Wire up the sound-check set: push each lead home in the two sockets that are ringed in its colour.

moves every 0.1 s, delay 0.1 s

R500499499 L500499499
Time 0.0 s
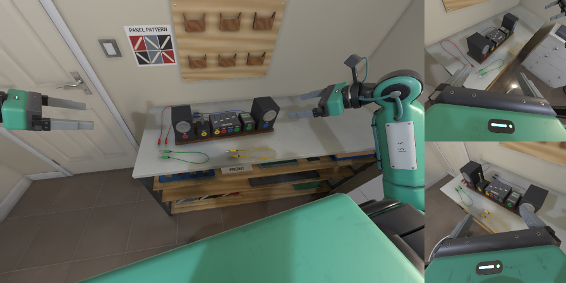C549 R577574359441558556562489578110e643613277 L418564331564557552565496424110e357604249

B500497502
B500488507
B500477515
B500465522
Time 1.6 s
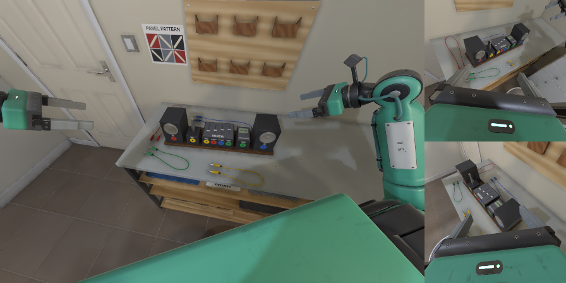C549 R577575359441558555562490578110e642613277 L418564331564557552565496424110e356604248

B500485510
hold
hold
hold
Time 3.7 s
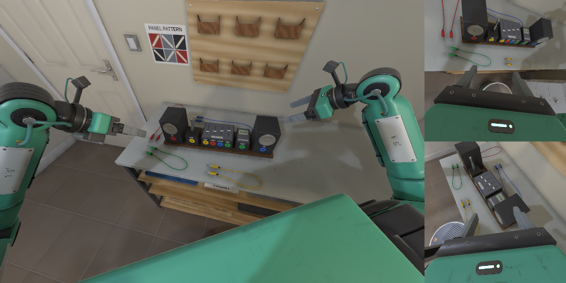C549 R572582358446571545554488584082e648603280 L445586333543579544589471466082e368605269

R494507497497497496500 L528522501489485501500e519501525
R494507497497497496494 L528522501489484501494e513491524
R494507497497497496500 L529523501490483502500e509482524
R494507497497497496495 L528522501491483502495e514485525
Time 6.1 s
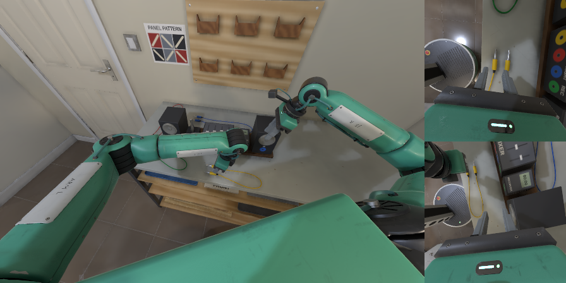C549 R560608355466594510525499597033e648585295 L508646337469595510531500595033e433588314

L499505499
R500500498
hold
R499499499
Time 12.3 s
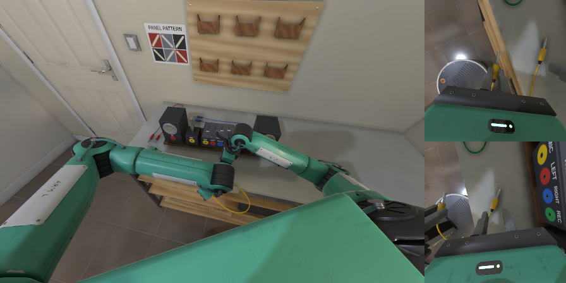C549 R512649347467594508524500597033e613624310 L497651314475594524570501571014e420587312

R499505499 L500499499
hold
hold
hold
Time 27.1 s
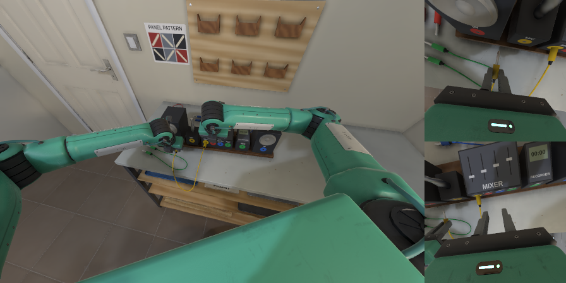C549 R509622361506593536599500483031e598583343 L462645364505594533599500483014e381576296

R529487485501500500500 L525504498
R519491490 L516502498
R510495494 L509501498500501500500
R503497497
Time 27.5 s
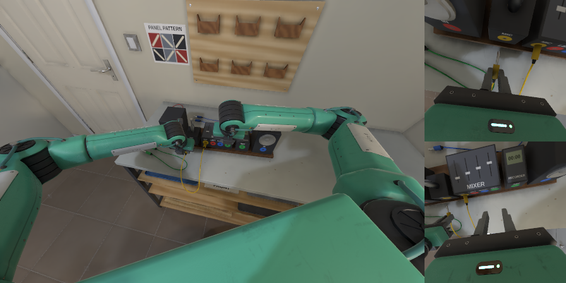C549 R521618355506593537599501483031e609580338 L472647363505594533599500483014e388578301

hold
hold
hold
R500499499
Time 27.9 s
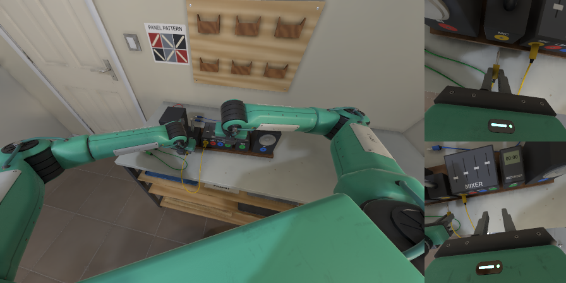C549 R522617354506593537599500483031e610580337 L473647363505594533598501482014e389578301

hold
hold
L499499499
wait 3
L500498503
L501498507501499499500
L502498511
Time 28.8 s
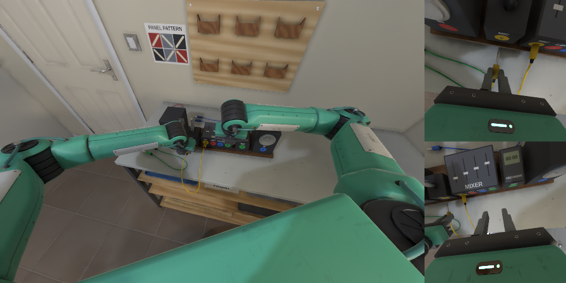C549 R523617354506593537599500483031e610580337 L473647364505594533598501482014e389578301

L503499512
L503499510
L501499508
L500499506e504497503
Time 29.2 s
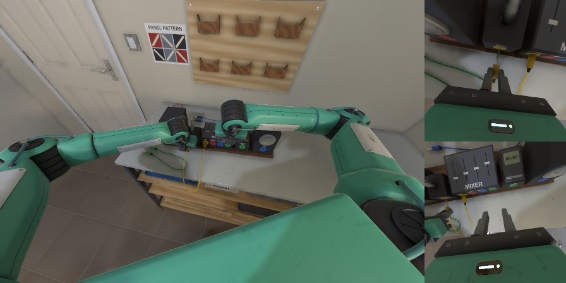C549 R523617354506593537599500483031e610580337 L474647369506594534599500483014e392578303

L500499505
L501498503
L500498503
hold
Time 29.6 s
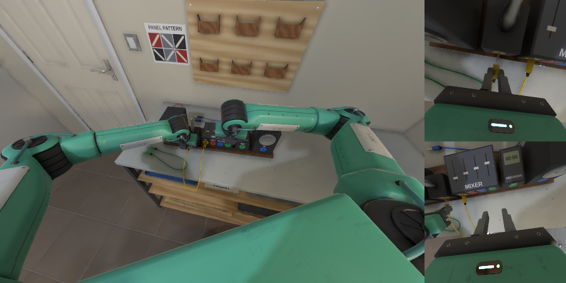C549 R523617354506593537599500483031e610579337 L475647371506594533599500483014e394577304

hold
hold
L500498502
L500498505
L501498507
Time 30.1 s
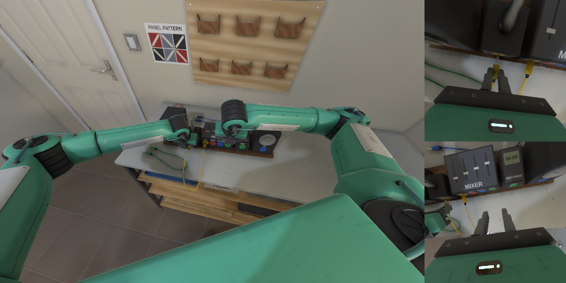C549 R523617354506593537599500483031e610579337 L475647372506594534599500483014e394577304

L501499509
L501499511
L501498511
L501499512
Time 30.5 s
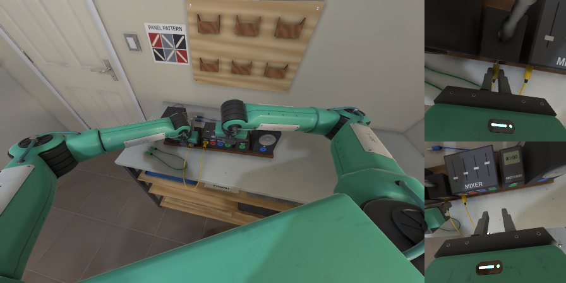C549 R523617355506593537599500483031e610579338 L475647375506594533599500483014e396578306

L501499511
L500499509
L500499509
hold
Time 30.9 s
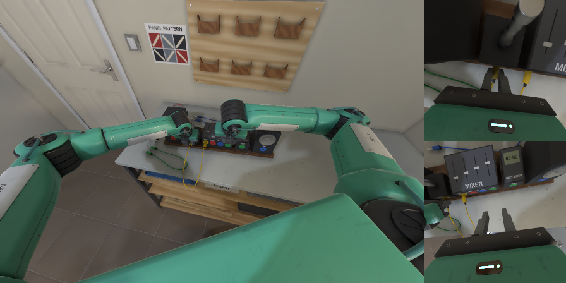C549 R523617355506593537599500483031e610580338 L476647378506594533599500483014e398578307

hold
L500499510
L501499511
hold
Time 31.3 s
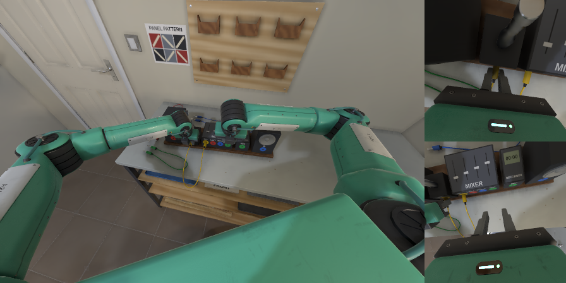C548 R522617355506593537599500483031e610580339 L476647379506595532599500483014e399578308

L501499510
L500499505
L499499501
L499499498
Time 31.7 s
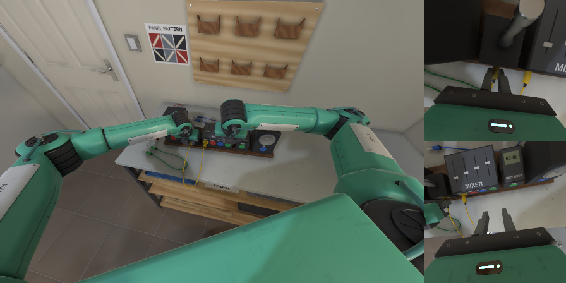C549 R522617355506593537599500483031e610580338 L476647378506595532599500483014e399578307

L499498497
hold
L499498497501500500512
L500498498500500500500
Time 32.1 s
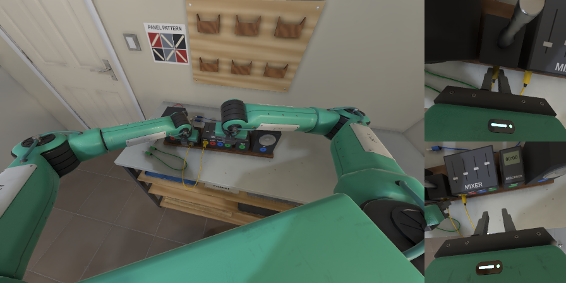C549 R523617354506593537599500483031e610579337 L476647377506594533599500483014e397578305

L500496499
L499491498500499500500
R499499499500499499500 L498485495499498500500
R498499499499495499500 L497474491499495499500
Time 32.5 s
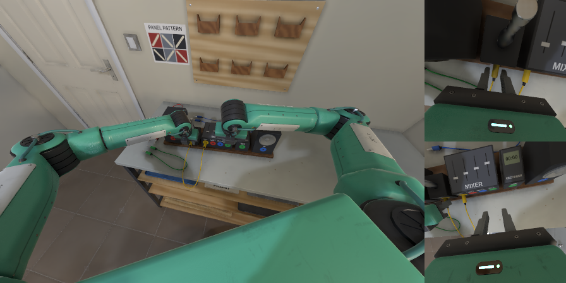C549 R523617354506593537599500484031e610579337 L475644376505594532599500485026e397576306

R496498500498490499500 L495467488499492499500
R492496502497486499500 L490471487498488500500
R487494506496484499500 L484479489497484500500
R481492510496483499500 L478488492497483500500
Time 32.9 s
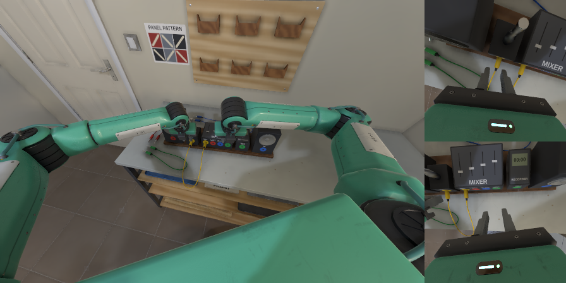C549 R519616356501594534600498503031e610578338 L471633372501595531600499502026e393571305

R477490513497482499500 L475495494497483500503
R474488514498482499500 L472499495498483500500e488497493
R472487515498482500500 L470500496499483500500e487498492
R471487516498482500500 L468502496499483500500e488501492
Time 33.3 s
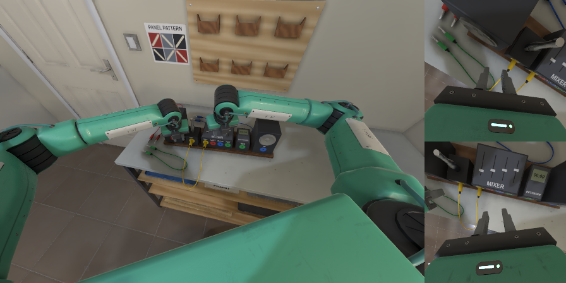C549 R509611362494596529596497529031e603576342 L460632370494596527596499527029e388569302

R471487517498482500500 L468503497499483500500e487502491
R471487517498481501500 L468503497499483501500
R471486517499481501500 L468503497499483501500
R471485517500482501500 L468503497500483501500
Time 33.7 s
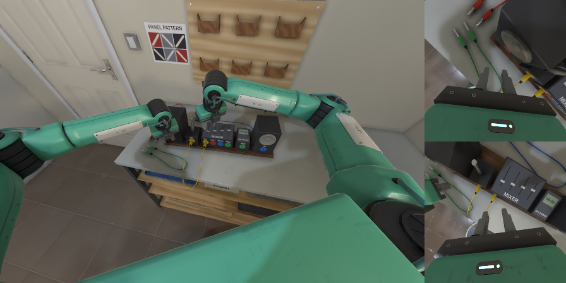C549 R499606369487596524586499551031e596574345 L449633369488596524588500547029e384569299

R470486517500482501500 L468504497500483501503
R471487517500482502500 L468505497501483502500
R472489516501482502500 L469506498501483502500
R473492515501482502500 L471509497501483502500
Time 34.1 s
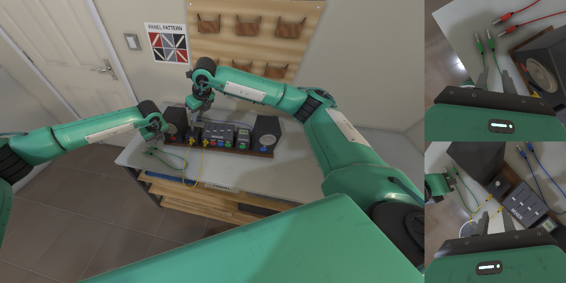C549 R485601378479596519567500574031e584570349 L433635369479596520572501570032e378571294

R475494515501482502500 L473511497501484502500
R477498513501482503500 L475516497502484502500
R480502511502482503500 L478521498502484502500
R486508508502484502500 L484525498502486502500
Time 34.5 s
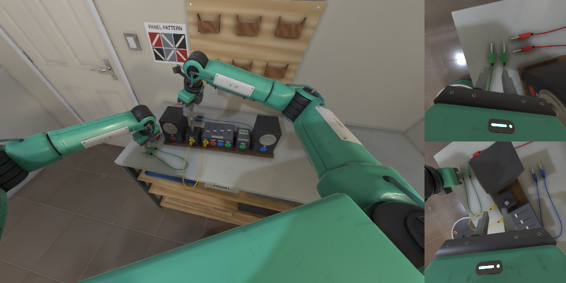C549 R476600384473595514548501588031e578570350 L424641368474595517555501583032e376573292

R491512504502487502500 L490525498502488502500
R496511501501492502500 L496519498501492501500
R499507500501496501500 L499512499501496501500
L500505499
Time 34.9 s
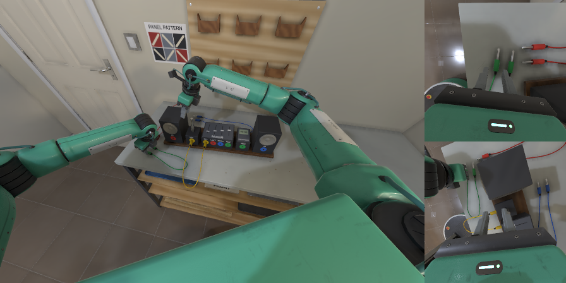C549 R472604386468594511533500594031e575573350 L420651368469594514542500591032e376578291

hold
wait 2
L500500500
L499502501500499500500e504498504
L499503501e504498504
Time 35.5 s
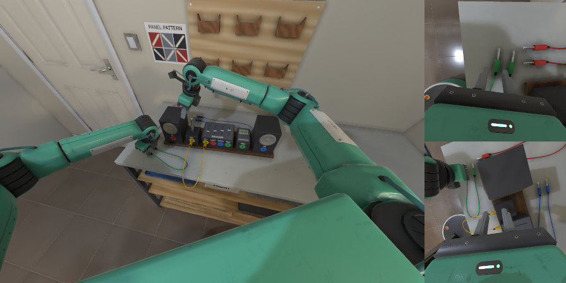C549 R472605386468594511533500595031e575573350 L420652368469594515541500591032e377579291

L499503501500499500500e504502503
L499504500
L498504501500499500500
L498504501
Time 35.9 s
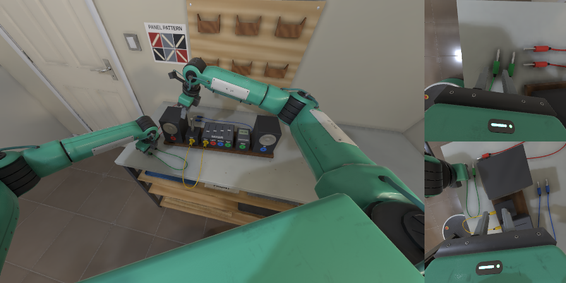C549 R472605386468594511533500594031e575573350 L419654369469594514540500592032e378580292

L499504500
L499504500
L499503500
L498503500
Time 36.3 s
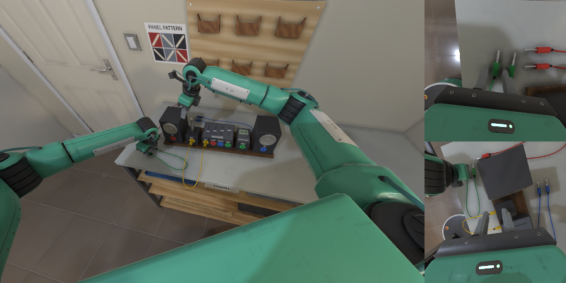C549 R472605386468594511533500594031e575573350 L418656369469594514539500592032e378581292

L499504499
L499504499
L500503499
L500503500
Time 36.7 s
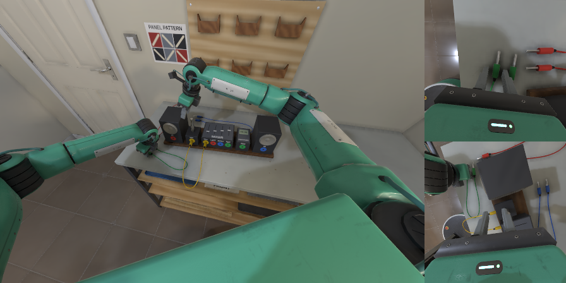C549 R472605386468594511533500594031e575573350 L418658370469594514539500592032e378582292

L500503499
L500503499
L500502499
L500499499
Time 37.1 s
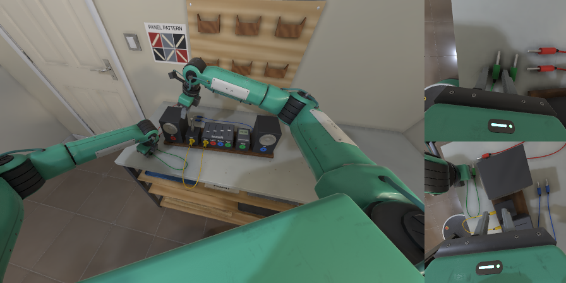C549 R472605386468594511533500594031e575573350 L417660370469594514540500592032e378582292

hold
hold
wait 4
L501498499500500500468
hold
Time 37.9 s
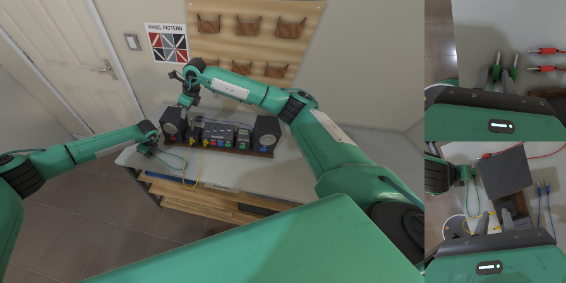C549 R472605386468594511533500595031e575573350 L417660370469594514540500592030e378582292

hold
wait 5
L501499500
hold
hold
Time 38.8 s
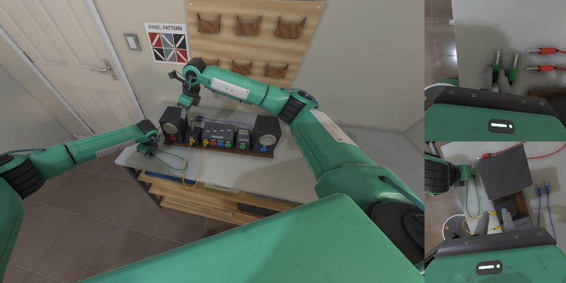C549 R472605386468594511533500594031e575573350 L418659370469594514540500592014e379582292

hold
R493501497500502500500 L499494497
R484503495500504500500 L497489494
R471506492500507500500 L489483487
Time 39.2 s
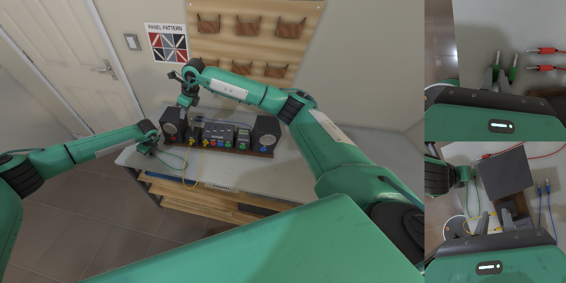C549 R470605385469594512534500594031e574573350 L417658369469594514540500592014e378582292

R460509490500509500500 L480480478
R453510488500511500500 L470482468
R451511488501512499500 L465488462
R451513488501512500500 L464494459
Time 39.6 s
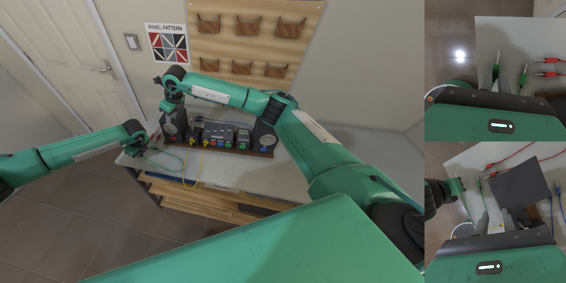C549 R451610381472594516549500587031e555574351 L406651357469594514540499592014e365577279

R453515488501511501500 L467497462
R457522489500511501500 L475499471
R461528490500511501500 L485499481e489495483
R469536492501509501500 L494499491499500501500
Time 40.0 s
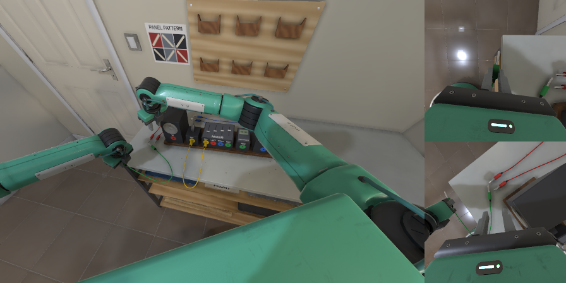C549 R432620378474594521563500578031e537577347 L395650345469594514540499592014e356575266

R476542494501507501500
R485546496500506500500
R492548497500504500500
R498545498501503501500
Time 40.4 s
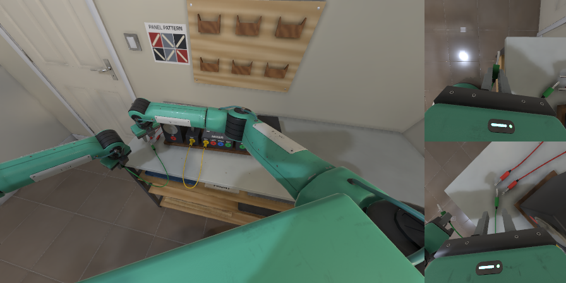C549 R424636376476594523569500572031e529584343 L394650344468594513540500592014e356575266

R501538499
R502525499
R501514499
hold
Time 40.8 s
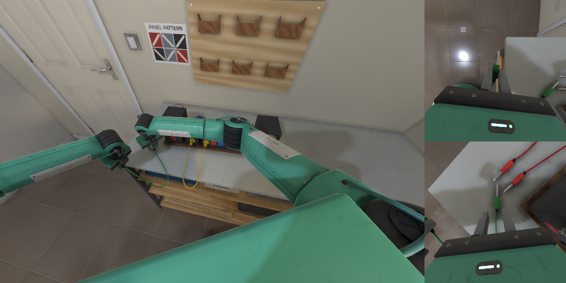C549 R423651376476594524571500571031e527592340 L394650344468594513540500592014e356575266

R501501499
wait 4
R502498499
hold
hold
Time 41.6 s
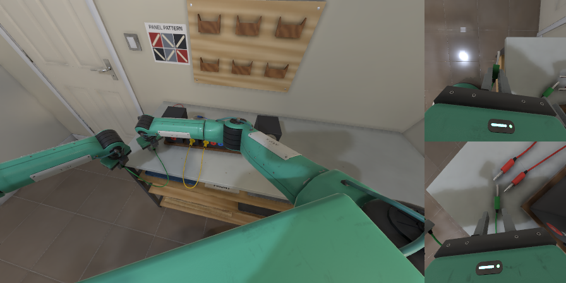C549 R423652376476594524570500571031e527592340 L394650344468594513540500592014e356575266

hold
R501499500500502500500
R501500502500504500500
R500501503500505500500
R500502503500506500500
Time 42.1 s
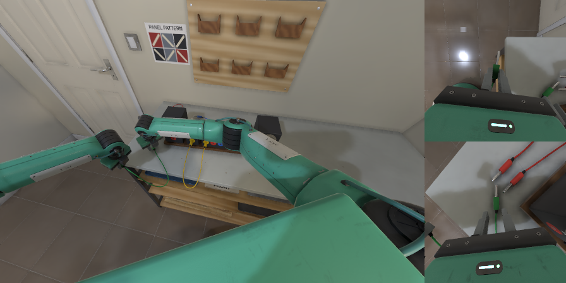C549 R423652377477594525574500568031e526592339 L394650344468594513540500592014e356575266

R500502503500506500500
R500502504500506500500
R500502504500506500500
R499502503500505500500
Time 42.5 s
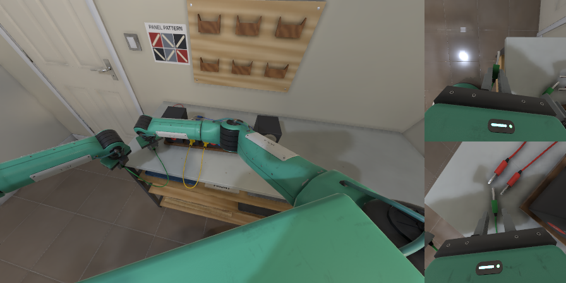C549 R423654379479594527579500561031e523592338 L394650344468594513540500592014e356575266

R500502502500504500500
R500503501500503500500
R500504502
R500504501
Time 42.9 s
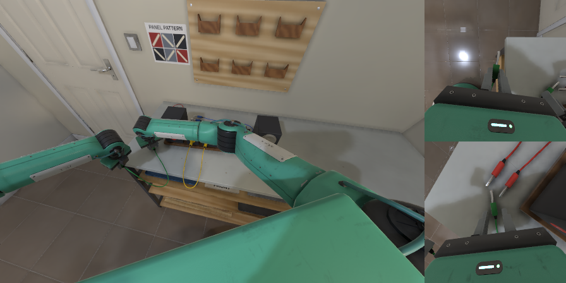C549 R422655380481594528582500557031e521593337 L394650344468594513540500592014e356575266

R500503500
R500503500
R500503501
R501503500
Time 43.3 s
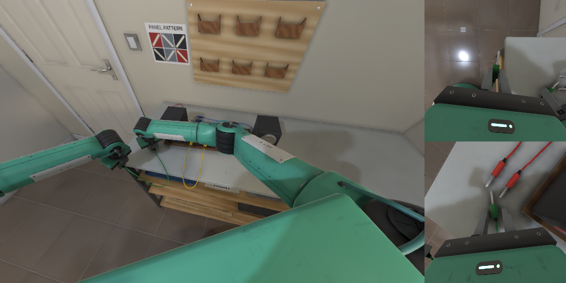C549 R422657380481594528582500557031e520593336 L394650344468594513540500592014e356575266

R501503500
R501503500
R501502499
R502502499
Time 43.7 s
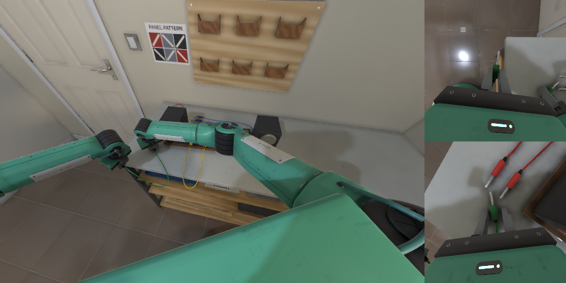C549 R421659381481594528582500557031e519594335 L394650344468594513540500592014e356575266

R502502499
R502503499
R502499499
hold
hold
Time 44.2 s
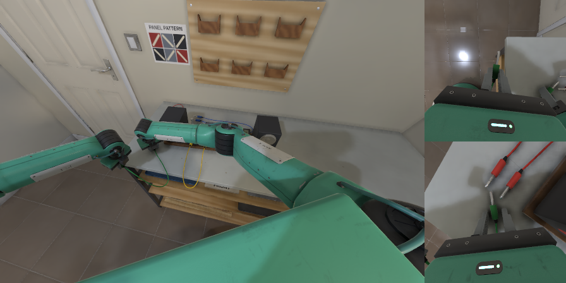C549 R421659381481594528582500557031e519594336 L394650345468594513540500592014e356575266

hold
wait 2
R501498500
R501498500500500500469
hold
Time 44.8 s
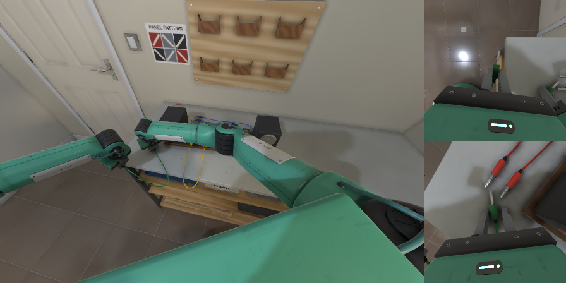C549 R422659381481594528582500557029e519594336 L394650344468594513540500592014e356575266

hold
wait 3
R501494499 L501494499
R502487499 L501487499
R502474499 L502475499
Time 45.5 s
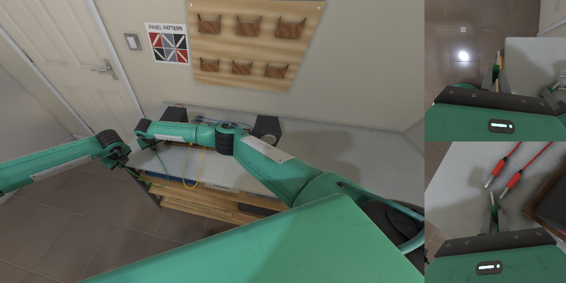C549 R421658381481594528582500557014e519594336 L394650344468594513540500592014e356574266

R503463500500501501500 L502464499501501500500
R505453501500501502500 L502455498501502499500
R508446503500502502500 L504450496502504498500
R513444505500502503500 L506451495504506497500e492480487
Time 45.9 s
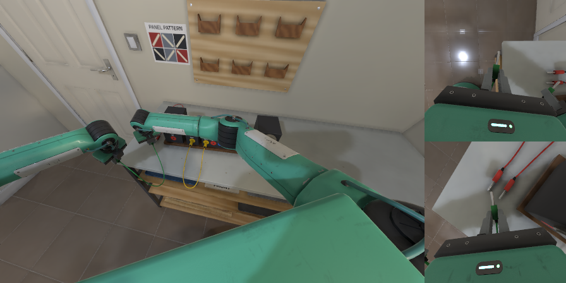C549 R422644381480594528583501556014e523588339 L395636344469594515541499591014e354569264

R517446506500503504500 L507455493506508497500e491482483
R522449506500505505500 L510458492507510496500e491485481
R527452505500506505500 L515463492508512496500
R535459503500506504500 L522468495507512496500
